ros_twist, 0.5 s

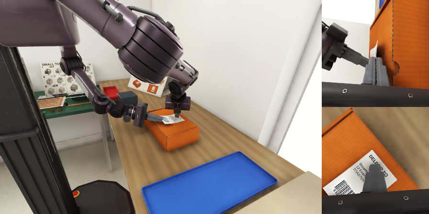R 512 -68 98, 24 40 -88, 86 -52 0, 0. L 420 -68 95, 87 -44 -22, -23 3 -97, 0. Base. Camera 158 -657 465, 37 82 -43, 91 -41 1

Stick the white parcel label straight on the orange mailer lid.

right_twist: {linear: {x: 0.000, y: 0.000, z: -0.012}, angular: {x: 0.00, y: 0.00, z: 0.00}}
right_gripper: {position: 0.000}
left_twist: {linear: {x: -0.001, y: 0.001, z: 0.008}, angular: {x: 0.00, y: 0.00, z: 0.00}}
left_gripper: {position: 0.011}
cmd_vel: {linear: {x: 0.000, y: 0.000}, angular: {z: 0.000}}
